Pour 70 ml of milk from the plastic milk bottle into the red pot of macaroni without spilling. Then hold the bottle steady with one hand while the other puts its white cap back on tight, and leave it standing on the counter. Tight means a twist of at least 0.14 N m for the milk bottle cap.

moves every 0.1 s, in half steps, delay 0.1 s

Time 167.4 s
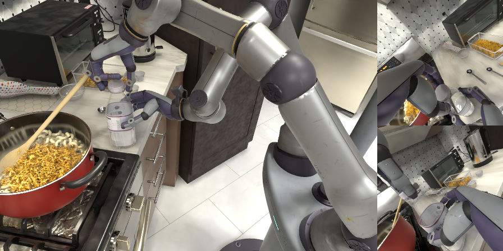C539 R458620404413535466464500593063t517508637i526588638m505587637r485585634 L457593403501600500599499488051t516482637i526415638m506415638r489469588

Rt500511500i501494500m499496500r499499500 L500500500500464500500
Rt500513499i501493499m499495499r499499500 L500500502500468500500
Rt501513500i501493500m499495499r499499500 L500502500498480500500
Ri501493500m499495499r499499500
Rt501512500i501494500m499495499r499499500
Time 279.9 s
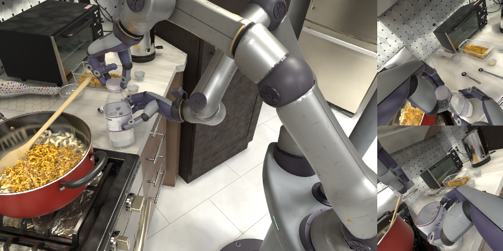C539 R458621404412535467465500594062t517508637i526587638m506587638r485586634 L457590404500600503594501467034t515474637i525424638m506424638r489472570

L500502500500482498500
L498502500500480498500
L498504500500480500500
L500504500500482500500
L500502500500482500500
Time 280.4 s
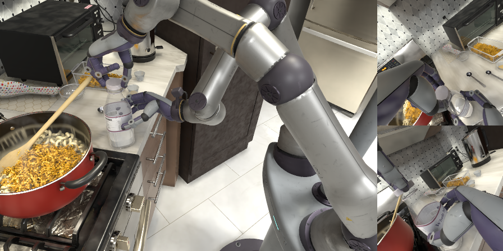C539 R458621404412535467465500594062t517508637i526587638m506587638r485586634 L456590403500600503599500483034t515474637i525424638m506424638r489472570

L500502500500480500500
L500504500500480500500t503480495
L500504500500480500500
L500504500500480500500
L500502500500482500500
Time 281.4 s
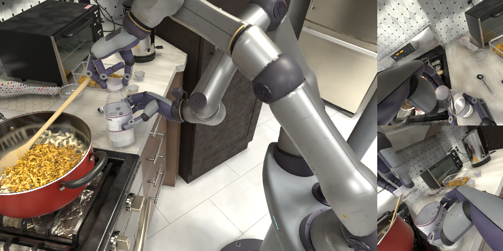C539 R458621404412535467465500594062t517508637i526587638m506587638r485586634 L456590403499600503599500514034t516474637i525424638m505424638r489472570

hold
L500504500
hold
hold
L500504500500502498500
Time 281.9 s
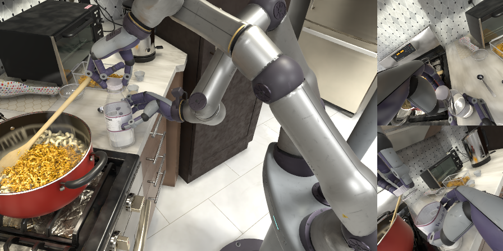C539 R458621404412535467465500594062t517508637i526587638m505587638r485586634 L456590403499600503599501514034t516474637i525424638m505424638r489472570

L500502500498504498500
L498504500498510498500
L500504500498514498500
L500502498498516498500
Rt501510500i501496500m499496499 L500504500500518500500
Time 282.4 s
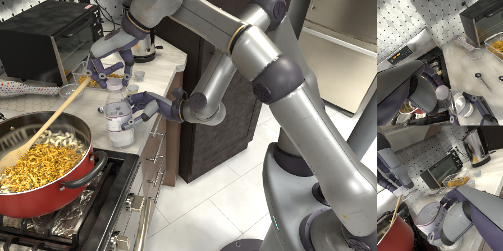C539 R458621404412535467465500594062t517508637i526587638m505587638r485586634 L456590403500600501600500504034t518474637i525424638m506424637r489472570

Ri501496499m499496499 L500504498500520500500
Ri501496499m499496499 L500502498500518498500t499480495
Ri501496500m499496499 L500502502500518498500
Rt501512500i501495500m499496499 L500502500500518500500
Ri501494500m499496499 L500502500502518500500
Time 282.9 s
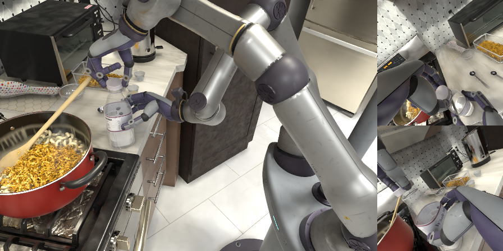C539 R458621404412535468465500594062t517508637i526587638m505587638r485585634 L456590403501600501599500486034t518474637i525424638m506424637r489472570

Ri501494499m499496499 L500502500500520498500
Ri501494499m499496499r500498500 L500504500500516498500
R500500500t500512499i501495499m499496499 L500500500500494500500t496480495i500510497
Ri501495500m499496499
hold
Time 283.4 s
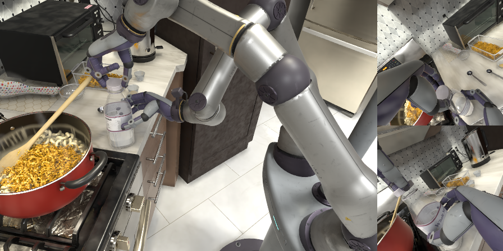C539 R458621405412535468466500594061t518509637i526587638m505586637r485585634 L457590403501600501598499482034t518474637i525424637m506425638r489472570

hold
R500500500500500500500
Rt500510500i501496500 L500502500502498500500
Rt500509500i501496500m499497500 L500504500502494500500
Ri501496500 L500504502500490500500
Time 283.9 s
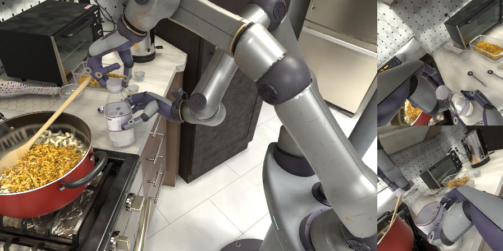C539 R458621404412535468466500594062t518508637i526587638m505586637r485585634 L456590403501600502599499485034t517474637i525424637m505424638r489472570

Ri501496500 L500504502500486500500
Ri501496500 L500506502500486500500
Ri501496500 L500506502500490500500
L500506502500492500500
L500506500500490500500
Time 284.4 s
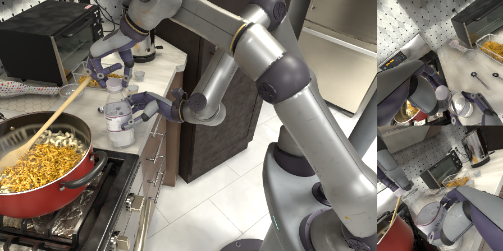C539 R458621404412535468466500594062t518508637i526587638m506587638r485585634 L456590403500600502600500496034t515474637i525424637m506424638r489472570

L500506502500492498500
L500506502500494498500
L500506500500496500500
L500508500
Lt503480495
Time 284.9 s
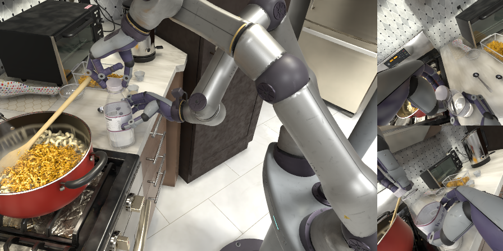C539 R458621404412535468466500594062t518508637i526587638m506587638r485585634 L456590403499600502600500501034t514474637i525425637m505424638r489472570

hold
hold
hold
L500506502
L500506502498500496500
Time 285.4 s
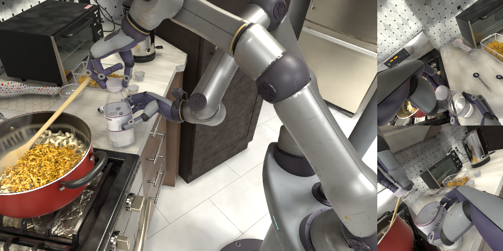C539 R458621404412535468466500594062t518508637i526587638m505587638r485585634 L456590403499600502600501501034t514475637i525425637m505424638r489472570

L500506502496500496500
hold
L498506502496500496500
L498506504
L498506504496500496500
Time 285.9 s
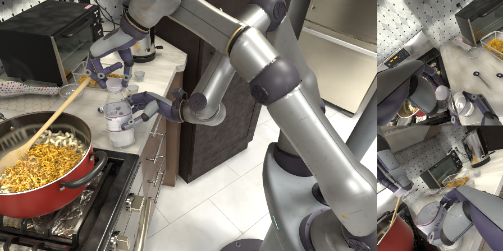C539 R458621405412535468466500594062t518508637i526588638m506587638r485585634 L456590404501600499600499501034t514475637i525425637m505424638r489472570

R500500500t499510500i501496499 Lt504479495i500508499
L500508502496500498500
Ri501495500 L502508502
Rt499512500i501494500m499495499
Ri501494500
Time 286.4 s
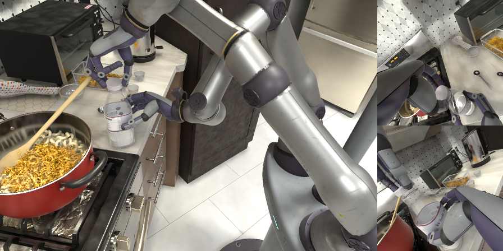C539 R458621405412535468466500594062t517509637i526588638m505587638r485585634 L456590404502600497600498501034t515475637i525424637m506424638r489472570

Ri501494499
Rt499512499i501494499
Ri501494499
Rt499513499i501494499
Rt500511500i501495500 L500506500502504498500
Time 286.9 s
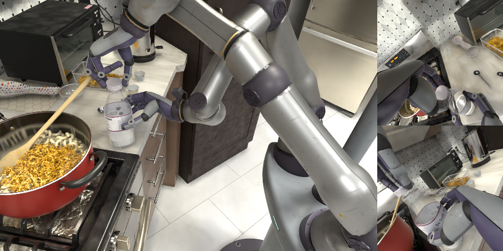C539 R458621405412535468465500594061t517509637i526587638m505587638r485585634 L456590404502600497600498501034t515475637i525424637m505424638r489472570

Rt500509500i501496500m499496499 L500506502502510498500
Rt499508500i501496500 L500506502502512498500
Ri501496500 L500504502502512498500
Ri501496500 L500504500500512498500
Rt499510500i501495500
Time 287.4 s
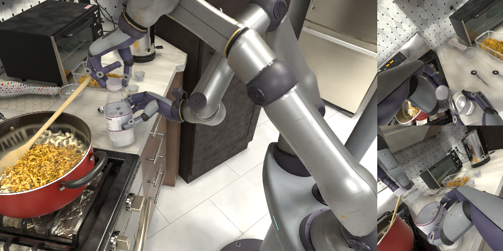C539 R458621405412535468466500594062t517509637i526588638m506587638r485585634 L456590404502600498600498491034t517475637i525424637m506424637r489472570

Ri501495500 L500504502500498498500
Rt499511499i501495499 L500504502502488500500
Rt500512499i501494499 L500504502500484500500
Ri501494499 L500502502500482500500
Rt500510500i501495500 L500504502500482500500
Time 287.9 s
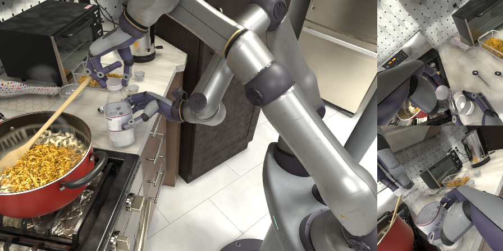C539 R458621405412535468466500594062t517509637i526587638m505587638r485585634 L456590404502600498600498501034t516475637i525424637m505424638r489472570

Rt499509500i501496500 L502506500500486500500
Rt499507500i501496500
Ri501496500m500497499
Ri501496500
Rt500509500i501495500m500496499
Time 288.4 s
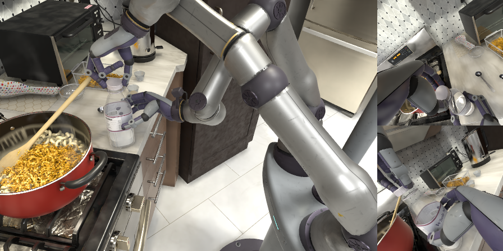C539 R458621405412535468465500594062t517509637i526588638m506587638r485585634 L456590404502600498600498507034t515474637i525424637m505424638r489472570

Rt500511500i500494499
Ri500494499 L500504502502504498500
Ri500495499 L500502502502506500500
Ri500494500 L500502500502506500500
Ri500494500 L500502500502506500500
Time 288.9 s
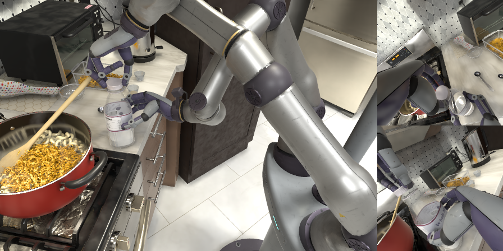C539 R458621405412535468465500594062t517509637i526588638m506587638r485585634 L456590404502600499600498504034t516474637i525424638m505424638r489472570

L500502500502506500500
L500502502502506500500
L500502502502504500500
hold
hold
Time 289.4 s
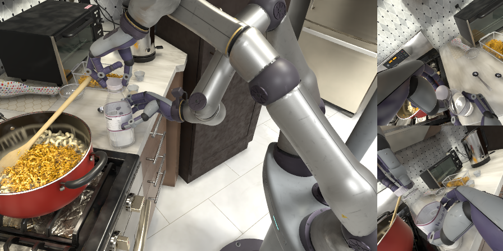C539 R458621405412535468466500594062t517509637i526588638m506587638r485585634 L456590404501600500600499500034t517474637i525424638m505424638r489472570

hold
Rt500510499i501495499
hold
hold
Rt499508500i501495500
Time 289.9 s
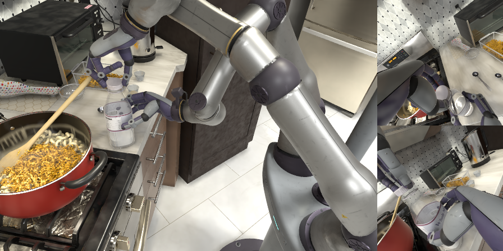C539 R458621405412535468466500594062t517509637i526588638m506587638r485585634 L456590404501600500600499500034t517474637i525424638m506424638r489472570

Rt499507500i501496500 L500504502
Rt499506500i501497500m500497499 L500506502
Ri500496500
Rt500509500i500495500m500496499 L500508500
Rt500511500i500494499
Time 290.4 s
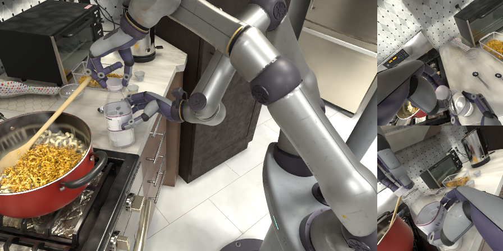C539 R458621405412535468466500594063t517508637i526588638m505587637r485585634 L456590404501600501600499500034t517474637i525424638m506424638r489472570

Rt500512500i500493499m500495499
Ri500494500
Ri500494500 L500508502
hold
L502510502
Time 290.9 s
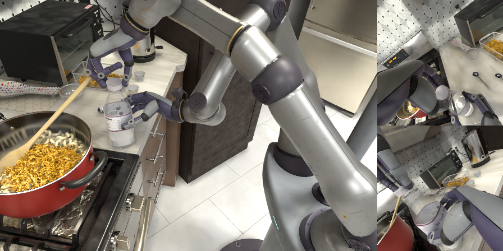C539 R458621405412535468466500594062t517509637i526588638m505587637r485585634 L456590404501600501600499500034t517475637i525424638m506424638r489472570

hold
L500508502
Rt500510499i500494499
hold
Rt499509500i500495500
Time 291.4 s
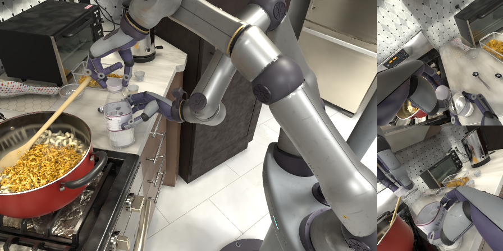C539 R458621405412535468466500594062t517509637i526588638m506587637r485585634 L456590404501600501600499500034t517475637i525424638m506424638r489472570

Rt499508500i501496500m500496500
Rt499506500i501497500m500497500 Lt501480495
Rt500507500i501496500 L500506502
Rt500508500i500496499 L498504502502500498500
Rt500509500i500495499m500496499
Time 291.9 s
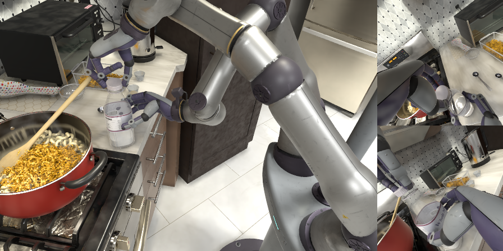C539 R458621405412535468466500594063t517509637i526588638m506587638r485585634 L456590404501600501600499500034t517475637i525424638m506424638r489472570

Rt499510500i500494500 L498504500
Rt499511500i500494500
Ri500493500m500495499
Rt499512500i500493499 L500502502
Ri500493499
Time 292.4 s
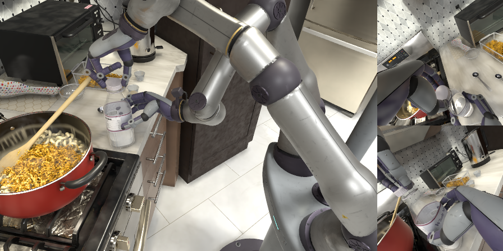C539 R458621405412535468466500594062t517509637i526588638m506587638r485585634 L456590404501600501600499500034t517475637i525424638m506424638r489472570

Ri500493499
Rt499512499i500493499
Ri500493499
hold
hold
